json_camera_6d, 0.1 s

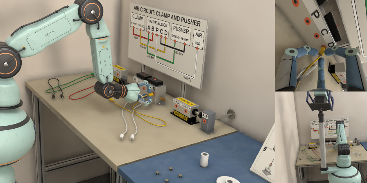R 56 18 1793, 79 12 61, 62 -21 -76, 22, tips 0 -19 133, 16 9 132, -17 10 133. Base. Camera 671, 4 -94 -34
{"arm": {"position": [0.056, 0.018, 1.793], "rotation": [-0.038, -0.970, 0.239, 0.617, -0.211, -0.758], "gripper": 0.022, "thumb": [0.000, -0.019, 0.133], "index": [0.016, 0.009, 0.132], "middle": [-0.017, 0.010, 0.133]}, "base": [0.000, 0.000, 0.000]}

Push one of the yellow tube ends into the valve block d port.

{"arm": {"position": [0.056, 0.018, 1.793], "rotation": [-0.038, -0.970, 0.240, 0.617, -0.212, -0.758], "gripper": 0.012, "thumb": [0.000, -0.014, 0.132], "index": [0.013, 0.007, 0.132], "middle": [-0.013, 0.007, 0.132]}, "base": [0.000, 0.000, 0.000]}
